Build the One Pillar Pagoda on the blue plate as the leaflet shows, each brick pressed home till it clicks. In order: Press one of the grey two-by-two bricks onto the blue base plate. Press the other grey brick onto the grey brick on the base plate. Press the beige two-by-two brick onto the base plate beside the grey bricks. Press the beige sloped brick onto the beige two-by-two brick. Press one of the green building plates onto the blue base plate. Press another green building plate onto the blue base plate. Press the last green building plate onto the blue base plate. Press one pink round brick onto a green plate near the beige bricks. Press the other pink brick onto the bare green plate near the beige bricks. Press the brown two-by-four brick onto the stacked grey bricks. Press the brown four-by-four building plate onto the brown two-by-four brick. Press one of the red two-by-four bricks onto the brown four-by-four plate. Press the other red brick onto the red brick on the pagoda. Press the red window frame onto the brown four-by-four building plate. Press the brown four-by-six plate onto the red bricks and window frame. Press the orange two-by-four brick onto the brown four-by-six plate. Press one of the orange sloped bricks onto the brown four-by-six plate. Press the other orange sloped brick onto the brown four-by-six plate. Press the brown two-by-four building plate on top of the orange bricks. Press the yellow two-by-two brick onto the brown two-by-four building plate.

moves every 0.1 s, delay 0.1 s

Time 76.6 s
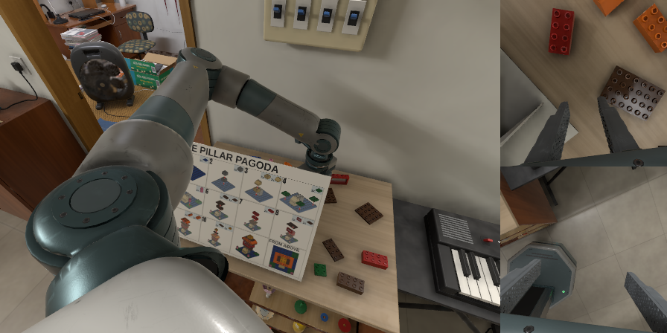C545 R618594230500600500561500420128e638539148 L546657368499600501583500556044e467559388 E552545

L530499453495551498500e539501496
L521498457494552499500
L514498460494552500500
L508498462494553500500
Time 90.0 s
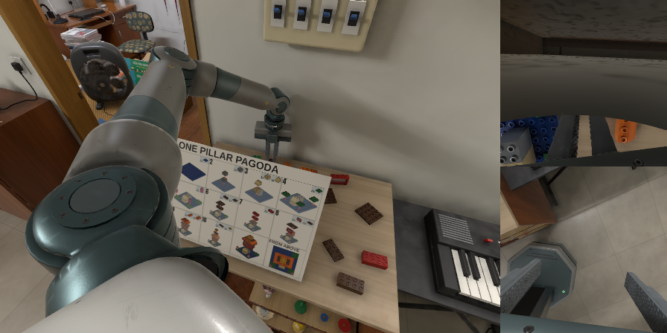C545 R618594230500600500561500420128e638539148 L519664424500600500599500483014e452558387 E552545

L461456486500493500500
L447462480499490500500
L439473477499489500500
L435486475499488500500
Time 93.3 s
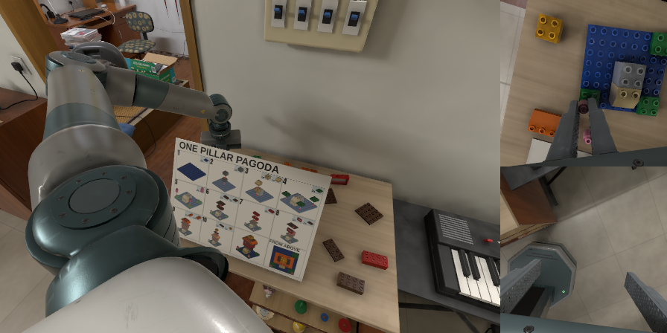C545 R619594230500600500561500420128e639539149 L475661408500600500600500509014e408555371 E552545

L499506500
hold
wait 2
L499502499
L499499499500500500510
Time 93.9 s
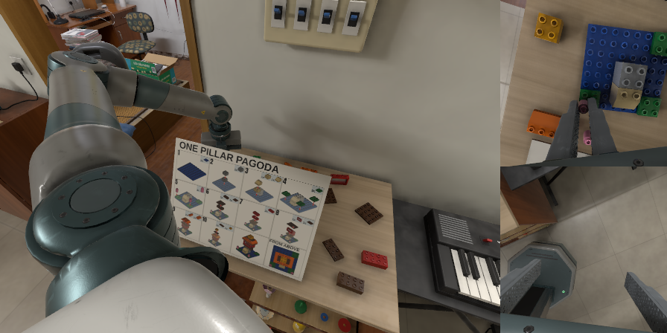C545 R619594230500600500561500420128e639539149 L475662408500600500600500509014e409555372 E552545

hold
hold
L500498498
L500495498
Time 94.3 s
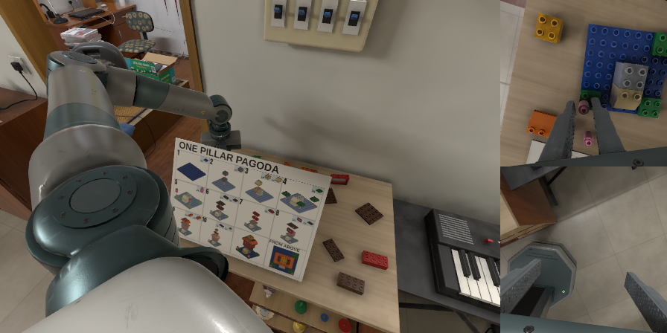C545 R619594230500600500561500420128e639539148 L475662407500600500600500509024e408555371 E552545

L500485498500499500500
L500473497500495500500
L501467490500481500503
L501469482500465500506
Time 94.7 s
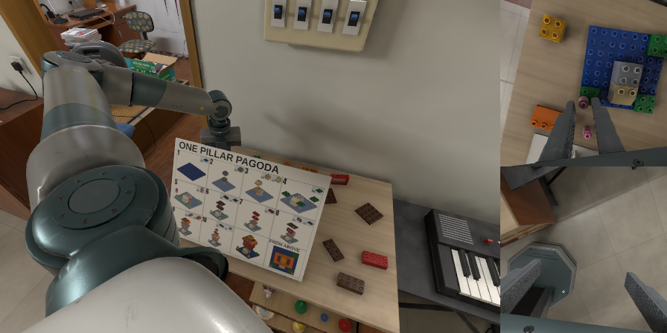C545 R619594230500600500561500420128e639539148 L475657407500600500599500512024e407554370 E552545

L501479475500453500500e489501492
L501491471500448500503e491503493
L502504471500447500500e496503496
L502513473500450500500e500502499
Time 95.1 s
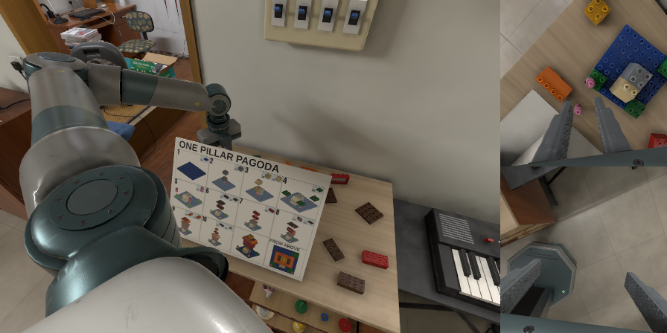C545 R619593230500600500561500420128e639538149 L476649399500600500578500562033e402553367 E552545

L501520480500461500500e504501502
L500523488500474500500e506501505
L500517494e507501504
L499509498e505501503
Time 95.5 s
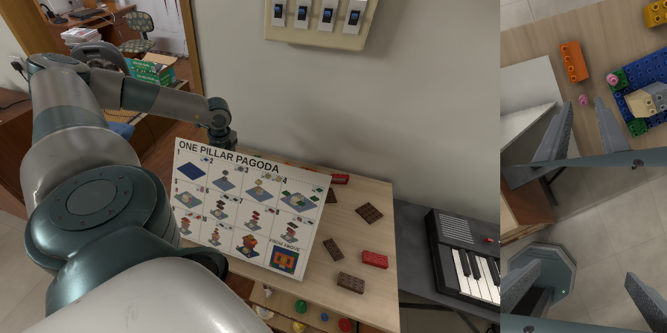C545 R619593230500600500561500421128e639539149 L476657393499600500544500590033e402554367 E552545

L500502499500499499500e501501501
hold
hold
L500505499500500500500
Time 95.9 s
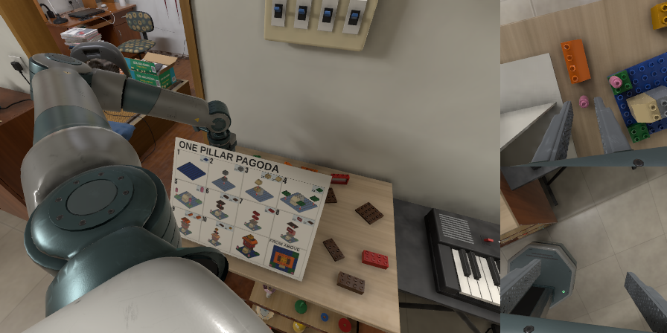C545 R619593230500600500561500420128e639539149 L476658393500600500542500591033e403555368 E552545

L500512499
L500515499
L500514499
L500509498
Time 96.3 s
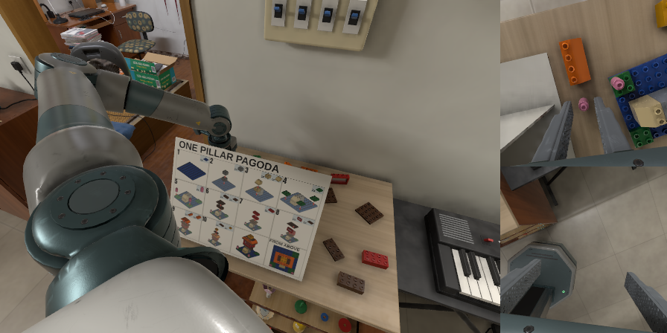C545 R619593230500600500561500420128e639539149 L476662393500600500542500591033e404555369 E552545

L499505499
L500501499
hold
hold
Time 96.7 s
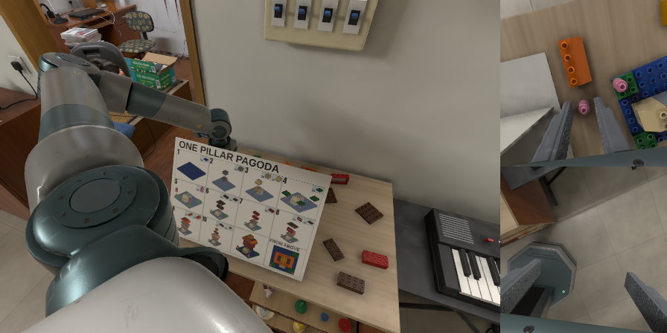C545 R619593230500600500561500420128e639539149 L476664392500600500542500591033e405555369 E552545

L500499499500500500467
hold
hold
hold
L500492499
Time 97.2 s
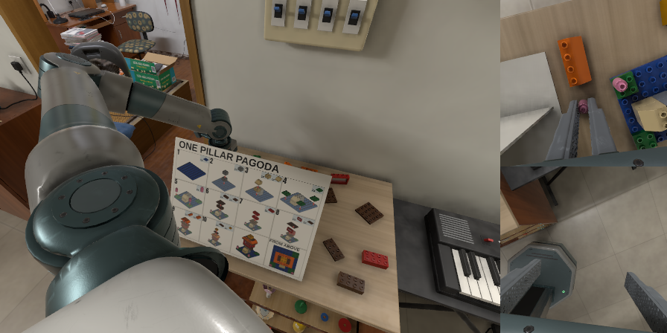C545 R619593230500600500561500420128e639539149 L476664392500600500542500591014e406555369 E552545

L502479500
L510468503
L522464507
L537468513
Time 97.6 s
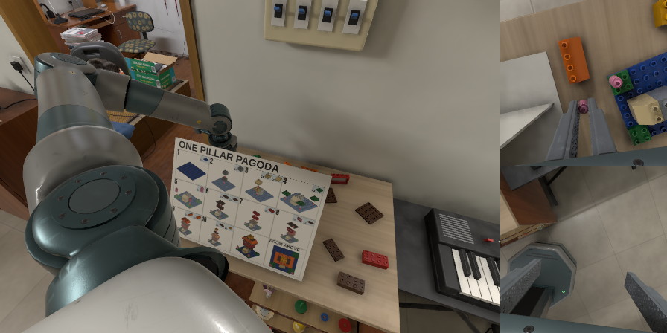C545 R619593230500600500561500420128e639539149 L477659393500600500542500591014e404555368 E552545

L550477519e543495527
L554490520e552494530
L550503518e553496527
L537514513e544500520
